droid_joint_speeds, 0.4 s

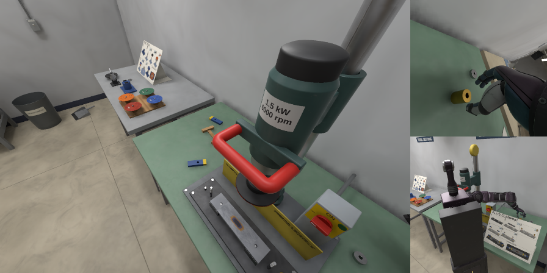R joints -29 78 -8 64 51 -75 104, 131 -677 55, -32 6 -95, -47 -87 10, 46, tips 13 11 105, 20 69 106, 5 70 105, -8 34 55, -18 33 50. Torso joints 804. Base. Camera 132 -10 668, 72 -5 -69, -8 -100 0

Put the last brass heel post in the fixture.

[0.43, -0.26, -0.18, -0.27, -0.28, 0.01, -0.13, 0.58, 0.000, 0.010, -0.003, 0.000, -0.007, 0.000, 0.000, -0.008, 0.000, 0.000, 0.001, -0.001, 0.002, 0.000, 0.001, 0.000, 0.000, 0.000, 0.000]
